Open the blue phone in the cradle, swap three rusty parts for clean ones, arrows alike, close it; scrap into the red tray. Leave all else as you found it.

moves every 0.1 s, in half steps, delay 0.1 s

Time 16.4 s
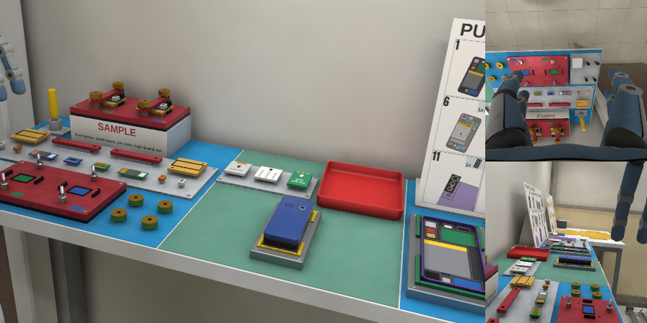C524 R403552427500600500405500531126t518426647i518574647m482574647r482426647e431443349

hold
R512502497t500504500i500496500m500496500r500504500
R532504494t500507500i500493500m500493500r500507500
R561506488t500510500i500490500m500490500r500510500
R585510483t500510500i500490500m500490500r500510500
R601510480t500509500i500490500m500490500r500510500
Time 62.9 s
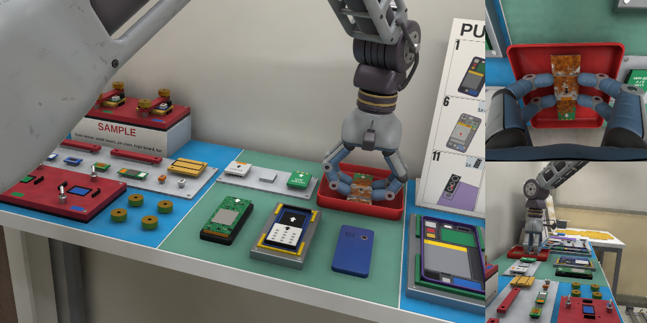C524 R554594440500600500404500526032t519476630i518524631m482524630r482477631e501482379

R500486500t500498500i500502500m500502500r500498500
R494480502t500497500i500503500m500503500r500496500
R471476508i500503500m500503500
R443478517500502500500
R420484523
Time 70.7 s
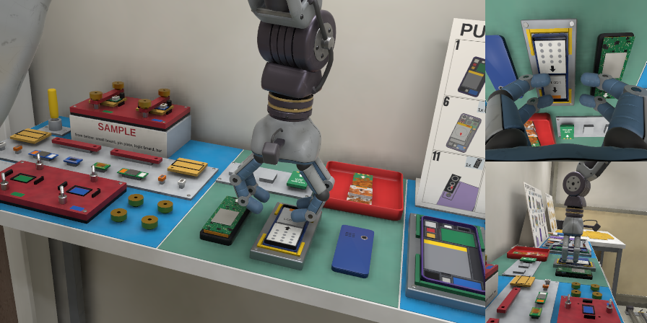C524 R513589412500600500405500531041t519471630i518528631m482528631r482471631e478454362

R411504509
R436510504
R466514504
R488514501
R500510502
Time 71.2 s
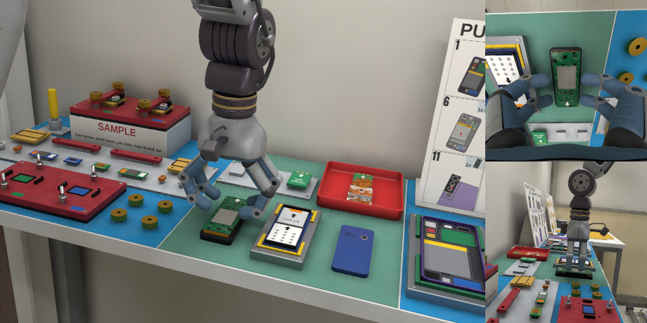C524 R499591414500600500405500530041t519471630i518528631m482528631r482471631e472453363

R502504500
R500502500
hold
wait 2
R500504500
R500510498
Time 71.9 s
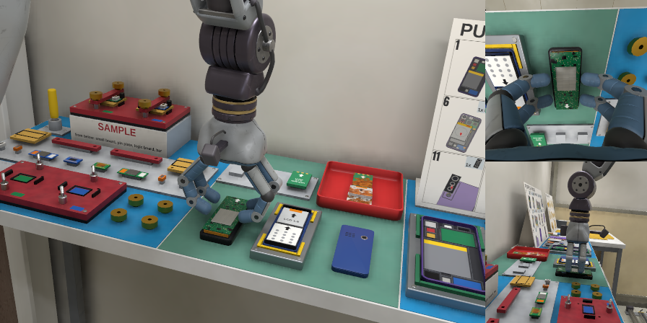C524 R499592414500600500405500530041t519471630i518528631m482528631r482471631e472453364

R500510498
R500508500
hold
hold
hold
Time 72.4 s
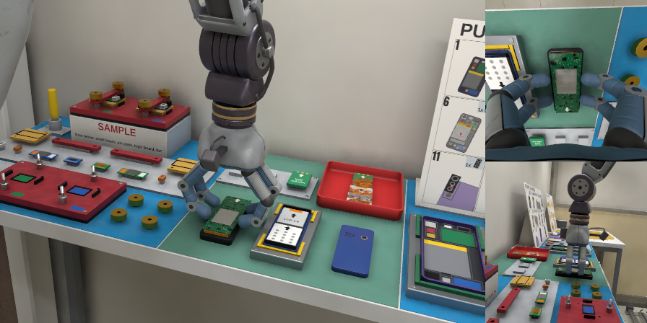C524 R499594413500600500405500530041t519471630i518528631m482528631r482471631e473454365

hold
Rt500504500i500498500m500498500r500502500
Rt500507500i500495500m500495500r500505500
Rr500505500
Ri500495500m500495500r500505500
Rt500498500i500499500m500499500r500501500
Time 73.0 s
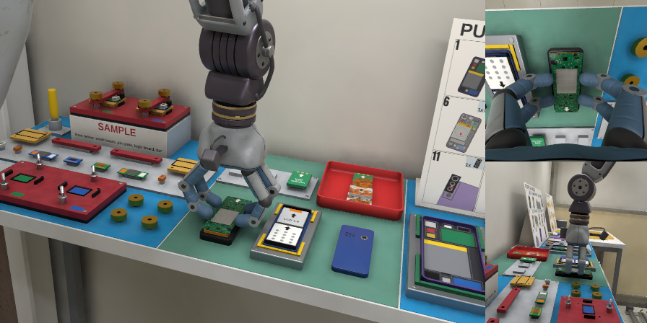C524 R499593414500600500405500530035t519475631i518526631m482525631r482475631e473454365

Rt500500498i500496498m500496498r500504498
Rt500501498i500494497m500494497r500506497
R500496498
R502488498m500495498
R523474491m500494498
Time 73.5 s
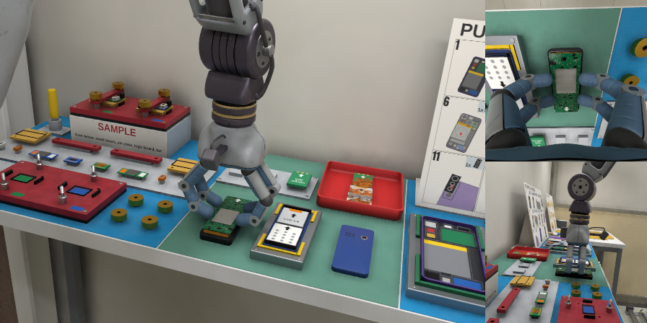C524 R499592413500600500405500530035t519474630i518525630m482525630r482475630e472454364

R547466485t500503499i500494498r500507498
R576472475
R588488469
R582504471
R561510480
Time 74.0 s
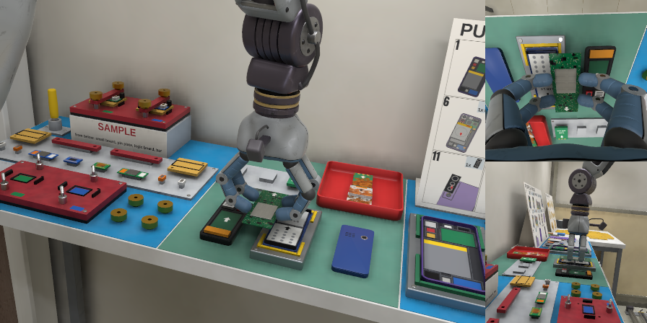C524 R516588408500600500405500530035t519474630i518525630m482525630r482475631e479453359

R535514490
R512514495
R500510500
hold
hold
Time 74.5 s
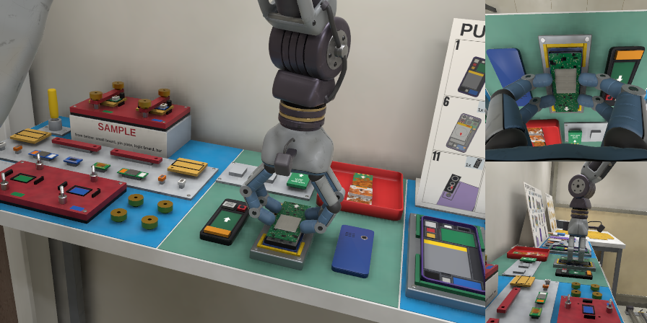C524 R521590406500600500405500530035t519474630i518525630m482525630r482475631e483455360

hold
R500504500
R500506500
R500506500
R500506500
hold
R500504500
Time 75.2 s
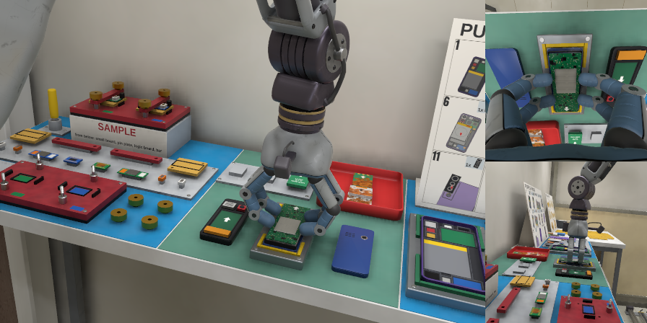C524 R521591406500600500405500530035t519474630i518525630m482525630r482475631e483456360

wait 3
Rt500502499i500497499m500497499r500504499
R500498500t500500499i500499500m500499500r500501500
R500496500t500499500i500501500m500501500r500499500
R500492500
R498478500t500498500i500502500m500502500r500498500
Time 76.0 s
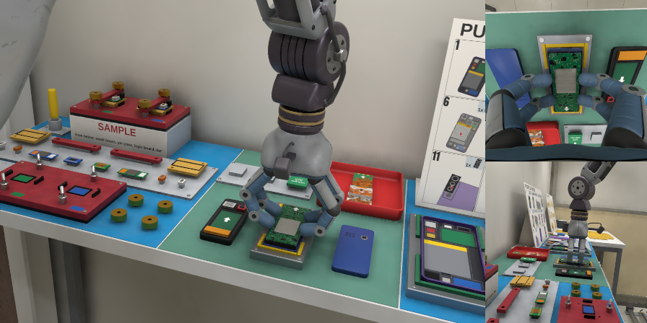C524 R521591406500600500405500530035t519474630i518525630m482525631r482475631e483456360

R490462503t500498500i500502500m500502500r500497500
R465454512m500502500r500498500
R443460521t500500501
R439480520
R451500517
